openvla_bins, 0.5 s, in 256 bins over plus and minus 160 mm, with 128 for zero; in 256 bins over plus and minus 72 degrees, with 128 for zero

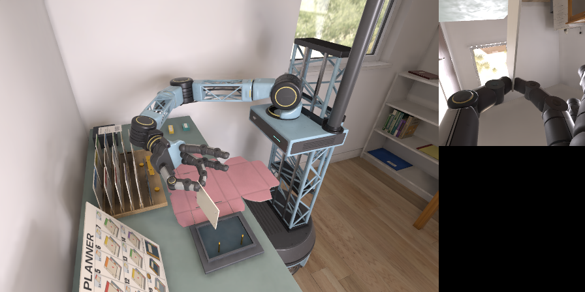R -62 101 656, 69 54 -48, 72 -52 46, 0, tips 0 -11 174, 30 106 170, 0 9 177, -30 106 170. Base. Camera 717, 3 -84 -55

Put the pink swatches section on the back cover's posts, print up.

128 146 145 144 156 113 0 128 128 128 128 122 131 128 128 128 128 122 131 128 128 128
